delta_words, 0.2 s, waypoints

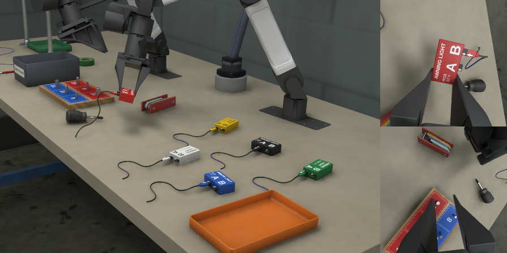R -235 315 1451, 41 86 -30, -7 -30 -95, 32. L -144 377 1248, -19 91 -37, -97 -24 -8, 34. Camera 472, 1 35 94, 100 -2 0

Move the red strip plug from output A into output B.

L left 34 up 7 near 22 tipaway 1 ccw 1 close 10
